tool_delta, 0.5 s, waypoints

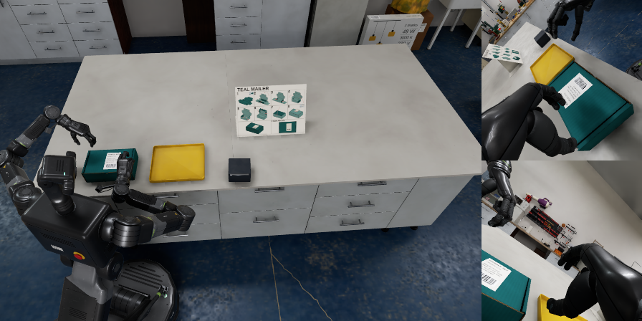R -571 1286 1077, -5 64 76, -4 -77 64, 60, tips 15 9 124, 24 84 125, 6 84 125, -10 40 66, -22 39 60. L -818 1285 1211, 0 100 -1, -99 0 10, 60, tips 15 -9 125, 24 -84 125, 6 -84 126, -10 -40 66, -22 -39 59. Base. Camera 1466, 0 76 65, 100 0 0

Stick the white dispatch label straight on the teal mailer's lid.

R500500500500500500499t500500500i500500500m500500500r500500500l500500500 L499501500499500500499t500500500i500501500m500500500r500500500l500500500 B500500500
